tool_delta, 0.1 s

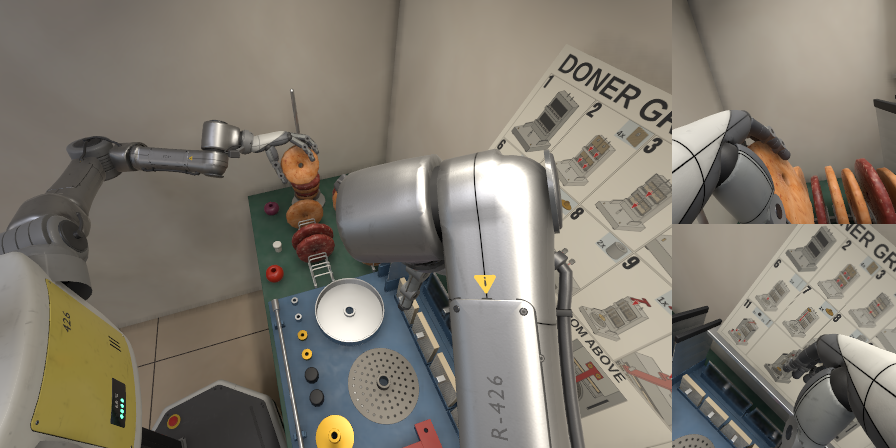R 126 388 234, 0 100 0, 88 0 47, 104, tips 9 -10 133, 25 112 135, 7 113 135, -11 113 131. L -130 587 739, 56 82 -14, -75 43 -51, 96, tips 9 10 133, 24 -91 137, 7 -114 135, -11 -97 131. Base. Camera 899, -3 75 66, 100 4 0

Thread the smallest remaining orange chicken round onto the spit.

R500500500500500500500t500500500m500500500r500500500 L508474461506513490483t497480503i500503500m500520501r500499500 B500500500
